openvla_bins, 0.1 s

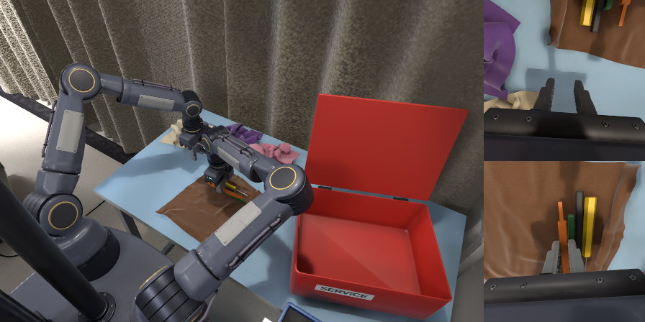R -71 91 1063, 1 69 72, 49 -63 60, 11. L -165 -26 1142, 0 70 71, -53 60 -59, 30. Base. Camera 868, 0 -70 -72

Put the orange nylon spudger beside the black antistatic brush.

127 131 128 128 129 130 20 128 128 128 128 128 128 69 128 128 128
